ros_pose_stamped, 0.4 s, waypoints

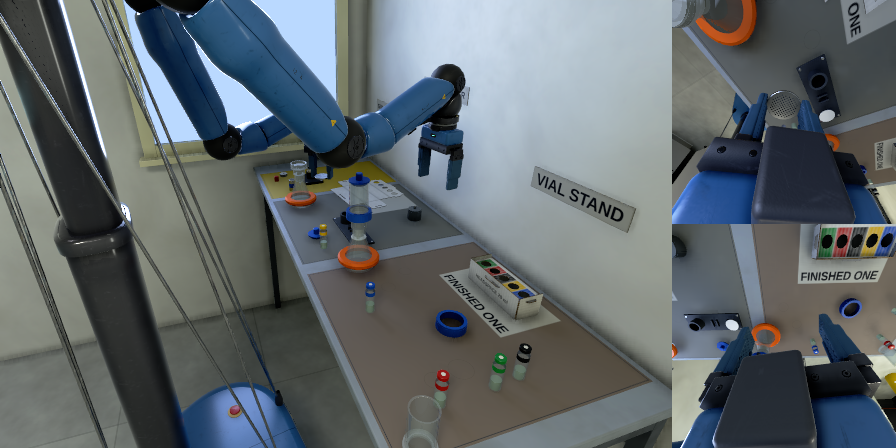R 623 -100 1060, 0 0 -100, 0 -100 0, 94. L 499 297 967, 0 0 -100, 68 -73 1, 45. Base. Camera -30 -823 1419, 41 79 -46, 89 -46 -2
right_pose: {position: {x: 0.6231, y: -0.1004, z: 1.0596}, orientation: {x: -1.000, y: 0.000, z: 0.001, w: 0.000}}
right_gripper: {position: 0.0940}
left_pose: {position: {x: 0.4988, y: 0.2969, z: 0.9665}, orientation: {x: 0.931, y: 0.365, z: 0.001, w: 0.002}}
left_gripper: {position: 0.0453}
base: {forward: 0.0000, left: 0.0000, turn_left: 0.000}

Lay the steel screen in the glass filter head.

right_pose: {position: {x: 0.6227, y: -0.1003, z: 1.0599}, orientation: {x: -1.000, y: 0.000, z: 0.000, w: 0.000}}
left_pose: {position: {x: 0.4898, y: 0.3957, z: 0.9968}, orientation: {x: 0.932, y: 0.363, z: 0.002, w: -0.001}}
left_gripper: {position: 0.0419}
base: {forward: 0.0003, left: 0.0002, turn_left: 0.000}
